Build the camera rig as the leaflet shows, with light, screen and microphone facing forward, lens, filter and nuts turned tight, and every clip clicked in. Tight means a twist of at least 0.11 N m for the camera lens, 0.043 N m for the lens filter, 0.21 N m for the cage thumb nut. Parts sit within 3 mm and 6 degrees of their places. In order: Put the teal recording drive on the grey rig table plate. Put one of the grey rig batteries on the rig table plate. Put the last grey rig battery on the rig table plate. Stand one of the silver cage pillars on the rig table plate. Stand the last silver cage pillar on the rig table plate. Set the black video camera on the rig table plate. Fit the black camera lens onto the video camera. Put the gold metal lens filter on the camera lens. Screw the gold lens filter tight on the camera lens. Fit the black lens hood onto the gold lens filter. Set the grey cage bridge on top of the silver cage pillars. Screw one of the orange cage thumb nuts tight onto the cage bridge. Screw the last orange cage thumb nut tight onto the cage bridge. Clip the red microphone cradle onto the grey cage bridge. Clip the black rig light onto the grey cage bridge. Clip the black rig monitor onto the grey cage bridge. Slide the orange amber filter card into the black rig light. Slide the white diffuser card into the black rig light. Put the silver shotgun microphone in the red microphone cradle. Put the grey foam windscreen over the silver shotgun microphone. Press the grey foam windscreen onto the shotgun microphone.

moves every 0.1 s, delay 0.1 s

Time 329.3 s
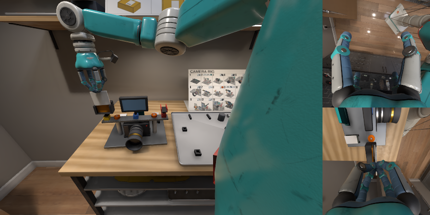C528 R437533350502600496432498426000t500495622i507500622m500507623r493500623e508490345 L387441176501600500558499581126t500573623i573500623m500427623r427500623e421422123 E445528

hold
hold
R501500500499500501500
R500501501498499503500
R500502501498499503500
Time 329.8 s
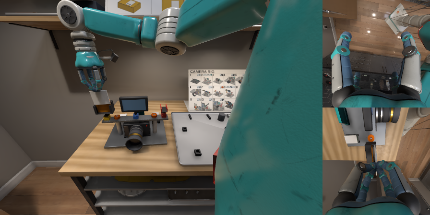C528 R437534350500600494433496426000t500495622i507500622m500507623r493500623e509491345 L387441176501600500558499581126t500573623i573500623m500427623r427500623e421422123 E445528

R501503500
R501504499
R501503499
R501502500
hold
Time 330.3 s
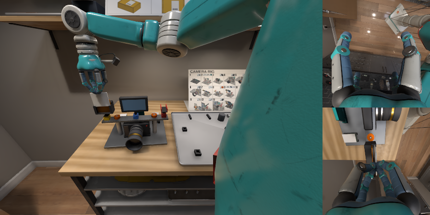C528 R437536351499600493433495426000t500495622i507500622m500507623r493500623e510492345 L387441176501600500558499581126t500573623i573500623m500427623r427500623e421422123 E445528

hold
hold
R501506499500500501500
R501513499
R501510499
hold
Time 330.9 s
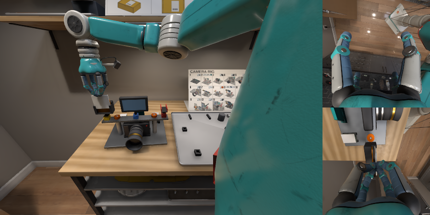C528 R438540351499600493433494426000t500495622i507500622m500507623r493500623e510494345 L387441176501600500558499581126t500573623i573500623m500427623r427500623e421422123 E445528

hold
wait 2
Ri471500475
Rt500515489i478500483m500478482r522500482
Rt500501497i495500495m500495494r505500494
Rt500490501i508500501m500508500r492500500
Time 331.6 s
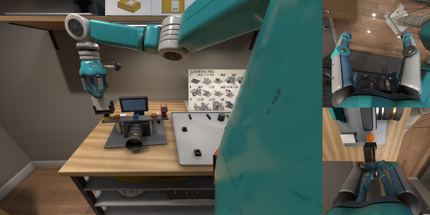C528 R438540350498600493433494426000t500494622i507500622m500507623r493500622e510494345 L387441176501600500558499581126t500573623i573500623m500427623r427500623e421422123 E445528

Rt500488501i511500501m500510501r490500501
Rt500490502m500510502r490500502
Ri506500501m500505501r495500501
Rt500499501i502500501r498500501
R501497500
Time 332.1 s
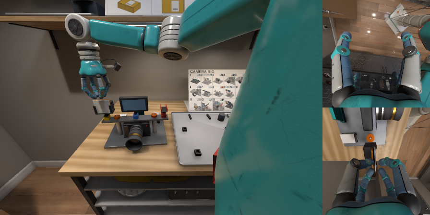C528 R437540350498600493433494426020t500483623i517500623m500517623r483500623e510494345 L387441176501600500558499581126t500573623i573500623m500427623r427500623e421422123 E445528

R501489500t500501500
R501480500
R504471499499502502500
R509466498497505505500
R521464497493511511500
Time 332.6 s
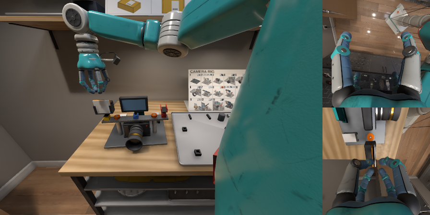C528 R439531350496600492432492427020t500483623i517500623m500517623r483500623e513491347 L387441176501600500558499581126t500573623i573500623m500427623r427500623e422422123 E445528

R532466495490516515500t500496500i503500500m500504501r497500500
R537472494491514513500t500488500i512500500m500512501r488500500
R533480494493510509500t500486500i513500500m500514500r487500500
R519489495496505505500
hold
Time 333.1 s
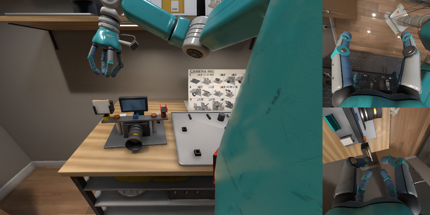C528 R453516348472595483422467447042t500472624i527500623m500527623r473500623e535494354 L387441176501600500558499581126t500573623i573500623m500427623r427500623e421422123 E445528

Rt500499500m500502500
R500499500
hold
B500500506
B500500517
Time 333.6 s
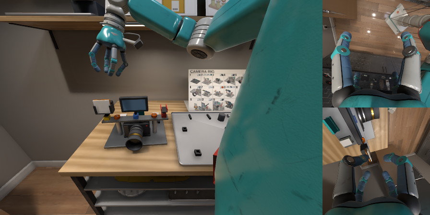C528 R454516347472594482422467447048t500469624i530500623m500531623r470500623e535494354 L387441176501600500558499581126t500573623i573500623m500427623r427500623e422422123 E445528

B500500531
R500498498 L502499498 B500501544
L502499497 B500502553
B500504561
R499500500 B501505570
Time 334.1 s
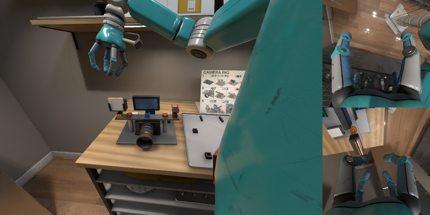C528 R453516347472594482422467447048t500469624i530500623m500531623r469500623e532494355 L387441176501600500558499581126t500573623i573500623m500427623r427500623e424422121 E445528

B501507574
B500509575
L500499499 B500511575
R500498499 B500514574
B499516567
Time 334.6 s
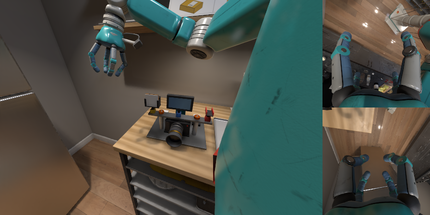C528 R453516347472594482422467447048t500469624i530500623m500531623r469500623e531494355 L387441176501600500558499581126t500573623i573500623m500427623r427500623e424422121 E445528

B498518559
B498520552
R502499500 B497522545
L500498500 B496524533
B497525528
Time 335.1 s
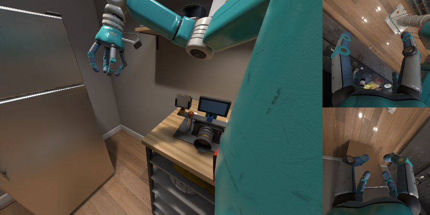C528 R453516347472594482422467447048t500469624i530500623m500531623r469500623e534494354 L387441176501600500558499581126t500573623i573500623m500427623r427500623e422422122 E445528

R502498499 L502498500 B497526520
B493527503
R502499501 B482528491
L504498500 B468526492
B457524490
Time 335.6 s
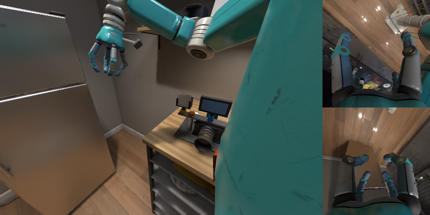C529 R454517347473594482422467447048t500469624i530500623m500531623r469500623e541493351 L387441176501600500558499581126t500573623i573500623m500427623r427500623e423422122 E445528

R506495495 B448522486
B442519481
B441517478
B443516477
L499499501 B449514481
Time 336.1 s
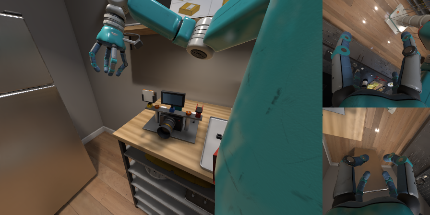C528 R454516347472594482422467447048t500469624i530500623m500531623r469500623e540494352 L387441176501600500558499581126t500573623i573500623m500427623r427500623e422422123 E445528

L500499499 B459512489
B472510499
B486510510
hold
hold
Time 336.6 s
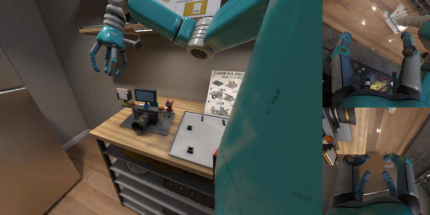C528 R454516347472594482422466447048t500469624i530500623m500531623r469500623e534494354 L387441176500600500558500581126t500573623i573500623m500427623r427500623e421422123 E445528

hold
hold
hold
hold
hold
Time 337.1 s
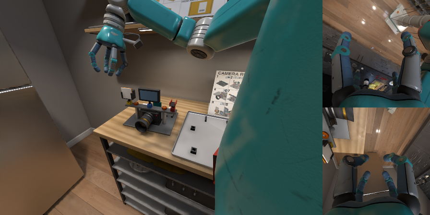C528 R454516347472594482422467447048t500469624i530500623m500531623r469500623e535494354 L387441176501600500558499581126t500573623i573500623m500427623r427500623e421422124 E445528

hold
hold
R514498500500501500500 B500500500
R527499502500502499500
R542501507498507498500
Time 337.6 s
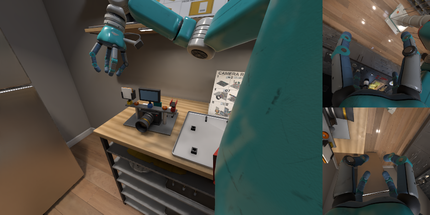C528 R457516348472594482422467447048t500469624i530500623m500531623r469500623e541494355 L387441176501600500558499581126t500573623i573500623m500427623r427500623e421422124 E445528

R556501509497512497500
R564502510497515496500
R566504511497516495500
R563506513496517494500
R560508513496517494500
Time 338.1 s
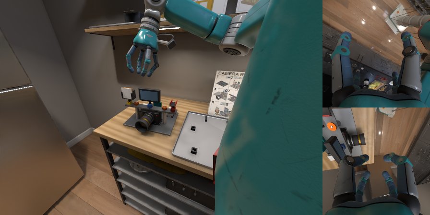C528 R488518353474595484409470470048t500469624i530500623m500531623r469500623e573488352 L387441176501600500558499581126t500573623i573500623m500427623r427500623e421422124 E445528

R557509511497516495500e552480480
R554509509498514495500e545490478
R555510509498514495500e541506475
R557512510498515494500e537516473
R561515510498517494500
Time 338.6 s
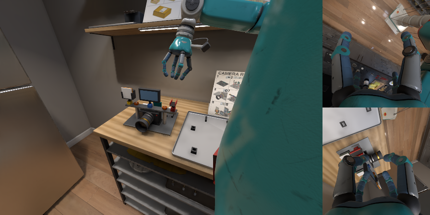C528 R519524359478597486403478499048t500469624i530500623m500531623r469500623e599486339 L387441176501600500558499581126t500573623i573500623m500427623r427500623e421422124 E445528

R563516510499518494500
R566518508499518494500
R566519507499518493500
R566521507499518493500
R565523506499518494500
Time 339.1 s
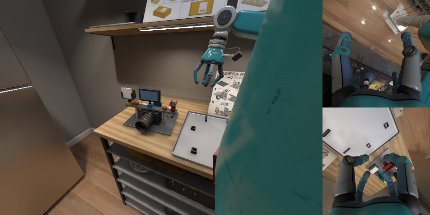C528 R553533364484598490406488532048t500469624i530500623m500531623r469500623e615494319 L387441176501600500558499581126t500573623i573500623m500427623r427500623e421422124 E445528

R565524504499518495500
R564525502500518494500
R563526501501518494500
R562527500501518495500e509511471
R561529499501518495500e506512475
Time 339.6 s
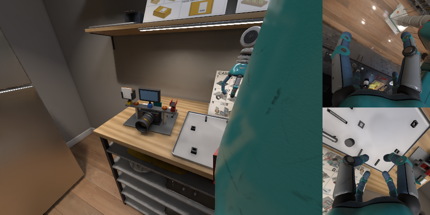C528 R588547366491599494422497562048t500469624i530500623m500531623r469500623e623499302 L387441176501600500558499581126t500573623i573500623m500427623r427500623e421422124 E445528

R560531498501518495500
R559532496501518496500
R558534494502518496500
R554536492502519496500
R549536492502518496500
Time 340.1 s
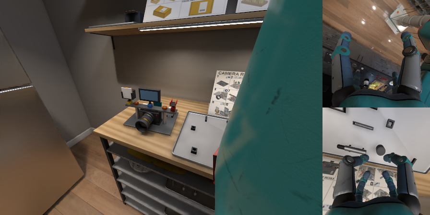C528 R621565363497600498447500585048t500469624i530500623m500531623r469500623e624505292 L387441176501600500558499581126t500573623i573500623m500427623r427500623e421422124 E445528

R536533493502514497500
R522528495502509498500
R510516498501504499500
hold
R500499500
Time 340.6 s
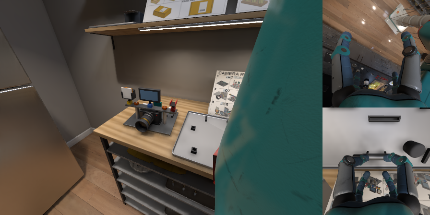C528 R635580360500600500464500593048t500469624i530500623m500531623r469500623e622510291 L387441176501600500558499581126t500573623i573500623m500427623r427500623e421422124 E445528

hold
R500500500t500501500i499500500m500499500r501500500
R499509501t500505498i493500498m500494498r507500498
R498520502t500502500i498500500m500498500r502500500
R498524501
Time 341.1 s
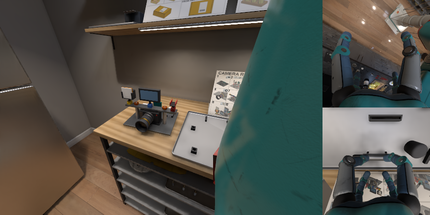C528 R635583361500600500464500593042t500472623i527500623m500528622r472500623e621512292 L387441176501600500558499581126t500573623i573500623m500427623r427500623e421422124 E445528

R499522500
R500515500r499500500
R500508500
R500503500
R500502500
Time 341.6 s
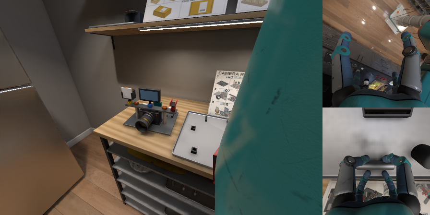C528 R634592361500600500464500593044t500471623i528500623m500528623r472500623e618515294 L387441176501600500558499581126t500573623i573500623m500427623r427500623e421422124 E445528

hold
hold
Rt500504500i496500500m500497500r503500500
Rt500513500i488500500m500488500r512500500
Rt500513500i487500500m500488500
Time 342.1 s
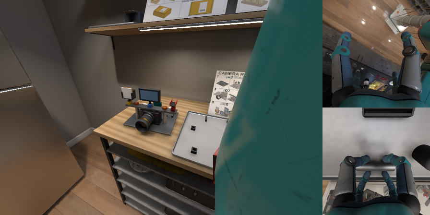C528 R634592361500600500464500593036t500476624i525500624m500525623r475500623e618516294 L387441176501600500558499581126t500573623i573500623m500427623r427500623e421422124 E445528

Rt500504500i494500500m500489500r511500500
Rt500505497i494500497m500494497r506500497
Rt500512493i484500491m500484491r516500491
Rt500519489i475500485m500476485r524500485
Rt500520489i473500484m500474485r525500485
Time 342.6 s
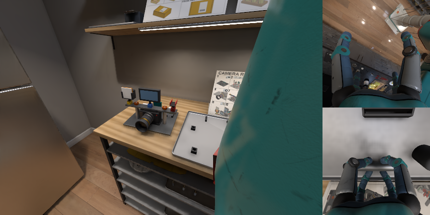C528 R634592361500600500464500593028t500479623i521500623m500521623r479500623e618516294 L387441176501600500558499581126t500573623i573500623m500427623r427500623e421422124 E445528

Rt500519490i474500485m500476486
Ri475500486
Rr524500487
hold
hold
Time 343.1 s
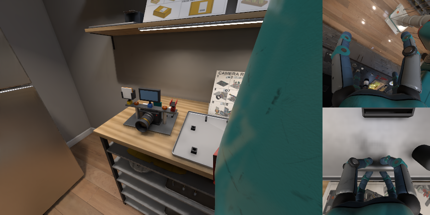C528 R634592361500600500464500593027t500480623i520500623m500521623r479500623e618516294 L387441176501600500558499581126t500573623i573500623m500427623r427500623e421422124 E445528

R500487500501500501500
R499475500500501502500
R493462498498505507500t500516492i478500488m500480489r520500489
R484453498497509513500t500514493i481500490m500482491r518500491
R473450498496512515500t500516492i478499488m500479489r521499489
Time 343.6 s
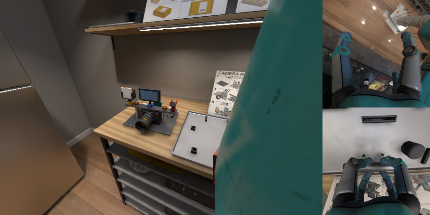C528 R630577360489599499471498596028t500480623i520500623m500521623r479500623e622510291 L387441176501600500558499581126t500573623i573500623m500427623r427500623e421422124 E445528

R462452499494514515500t500518491i476499487m500477488r523499488
R454457500493515513500i475499486m500476487r524499487
R451463501493515509500
R449468502493515506500i475499486
R447471503493515505500
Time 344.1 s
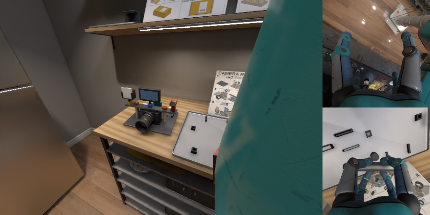C528 R606556361469595495498505600027t500480623i520500623m500521623r479500623e623508292 L387441176501600500558499581126t500573623i573500623m500427623r427500623e421422124 E445528

R446475505493515503500
R446478506493515501500
R446480506494515500500e495496520
R446482506495516498500e496490522
R446484506495516497500e492492527
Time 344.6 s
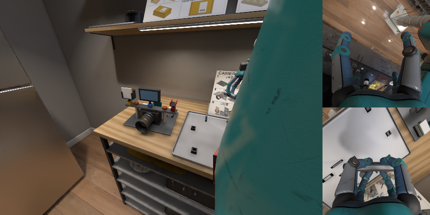C528 R577544364467594493526516595027t500480623i520500623m500521623r479500623e620507301 L387441176501600500558499581126t500573623i573500623m500427623r427500623e421422123 E445528

R445486507495517496500
R445489508496517495500
R445491508496517494500t500513494i482499492m500483492r517499492
R445493508497518493500t500515493i480499490m500480490r520499490
R445495509497519492500t500517491i477499487m500478488r522499488
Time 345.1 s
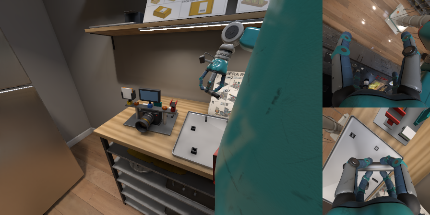C528 R547539368475597495556519581028t500480623i521500623m500521623r479500623e610505321 L387441176501600500558499581126t500573623i573500623m500427623r427500623e421422123 E445528

R445498509498520491500t500519490i475499485m500476486r524499486
R447502510499522490500i475499486r524499487
R450509510500523489500i475499486m500476487r524499487
R457516508500522488500i475499486r524499487
R471522505500517490500
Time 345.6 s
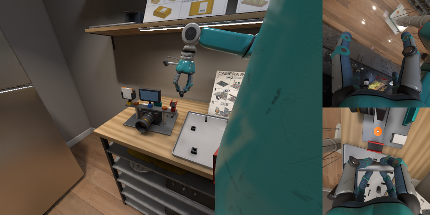C528 R519544374494600499585506552027t500480623i520500623m500521622r479500622e587501342 L387441176501600500558499581126t500573623i573500623m500427623r427500623e421422123 E445528

R486524502501511494500
R496516500501505498500
Rt500516492i479499489m500480490r521499489
Rt500513494i482499491m500483492r517499492
R500498499500500500500i482499491r517499492
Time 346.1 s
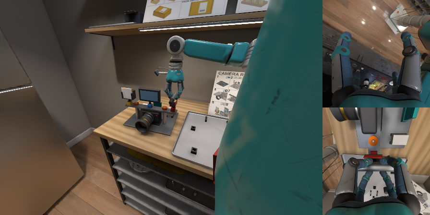C528 R515551375499600500590500544028t500480623i520500623m500521622r479500623e581505344 L387441176501600500558499581126t500573623i573500623m500427623r427500623e421422123 E445528

Ri482499491r517499492
R501499500i482499491r517499492
R502501500i482499491r517499492
R502503500499500501500i482498491r517498492
R501504500i482498491r517498492
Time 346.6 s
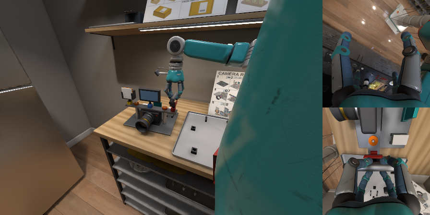C528 R516551375499600499590501543028t500480623i521500623m500521623r479500623e581506344 L387441176501600500558499581126t500573623i573500623m500427623r427500623e421422123 E445528

R500504500i482498491r517498492
R500505500i482498491r517498492
R501505500i482498492r517498492
Ri482498492r517498492
Rt500514493i481498491r518498491
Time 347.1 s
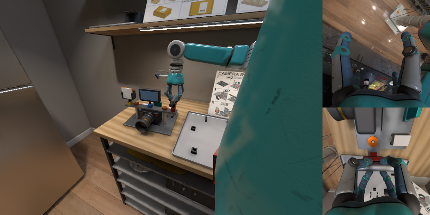C528 R516554375499600499590501543028t500480623i521500623m500521623r479500623e581507343 L387441176501600500558499581126t500573623i573500623m500427623r427500623e421422123 E445528

Rt500514494i482498491r517498492
Ri482498491r517498492
Ri482498491r517498492
Ri482498492r517498492
Ri482498491r517498491
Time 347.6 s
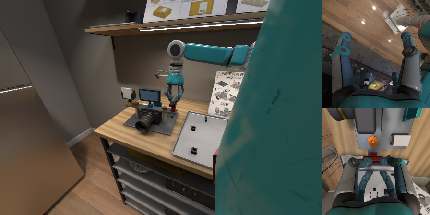C528 R516554375499600499590501543028t500479623i521500623m500521623r479500623e581507343 L387441176501600500558499581126t500573623i573500623m500427623r427500623e421422123 E445528

Ri482498491r517498491
Rt500507497i491499496m500491496r509499496
Rt500499500i499500500m500499500r500500501
Rt500498500i501500500m500501500r499500500
R500499500t500497500i503500500m500502500r498500500
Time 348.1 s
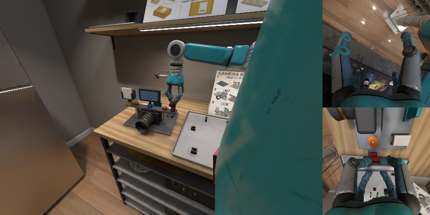C528 R516554375499600499590501544031t500478624i522500623m500522623r477500623e581507343 L387441176501600500558499581126t500573623i573500623m500427623r427500623e421422124 E445528

Rt500497500i504500500m500503500r497500500
Rt500495500i505500500m500505500r495500500
Rr496500500
Rm500502500r496500500
Rm500501500r498500500
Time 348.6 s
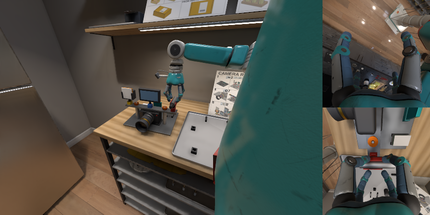C528 R516554375499600499590501543042t500472624i527500623m500527623r473500623e581507343 L387441176501600500558499581126t500573623i573500623m500427623r427500623e421422123 E445528

hold
R501494500
R501484500
R501476500
R500472500e501485506
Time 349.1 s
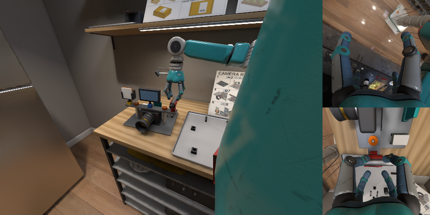C528 R516549375499600499590501543042t500472624i528500623m500528623r472500623e581504344 L387441176501600500558499581126t500573623i573500623m500427623r427500623e421422123 E445528

R508475498498497501500t500494500i506500500m500506500r494500500e509481503
R522481496495492503500
R538490494493488505500
R551500492493485506500r498500500
R557507491495484506500
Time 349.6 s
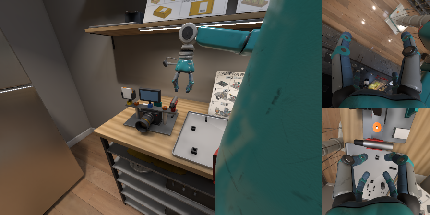C528 R530541372493599490581511557054t500466624i533500623m500533623r466500623e595496339 L387441176501600500558499581126t500573623i573500623m500427623r427500623e421422123 E445528

R558510491496485505500
R559511492498486503500
R559512493500487502500
R559514493501487501500
R558514493503487500500
